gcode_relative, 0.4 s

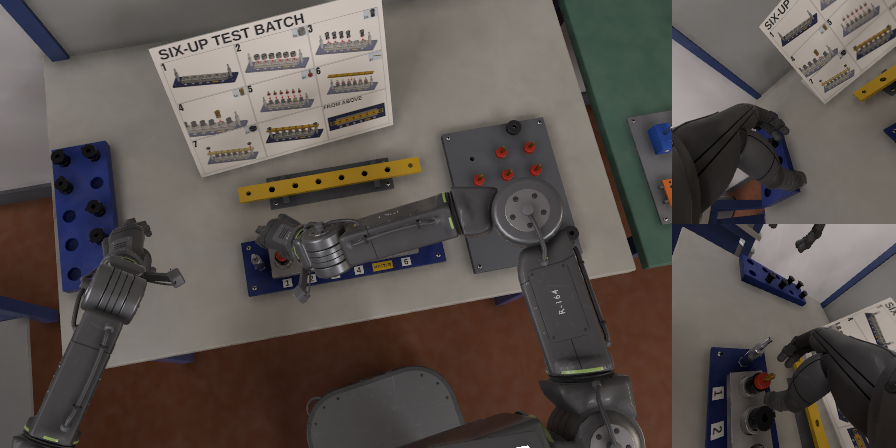R 498 118 102, 1 0 -100, 74 68 1, 42, tips 12 11 104, 20 66 105, 5 65 105, -8 35 51, -19 34 46. L 543 331 183, 0 0 -100, -100 0 0, 52, tips 12 -7 104, 20 -72 105, 5 -72 105, -8 -34 55, -18 -33 50. Base. Camera 246 88 1170, 24 -7 -97, -30 -95 0

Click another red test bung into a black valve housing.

T1 G91 G1 X8.3 Y-91.0 Z10.4 A0.0 B0.0 C0.0 S45.1
T1 M100 (index) 0.0 1.0 0.1
T1 M100 (middle) 0.0 1.3 0.0
T1 M100 (ring) 0.1 -1.6 2.4
T1 M100 (little) 0.8 -0.9 3.0
T2 G91 G1 X-0.2 Y-0.5 Z0.3 A0.0 B0.0 C0.0 S52.4
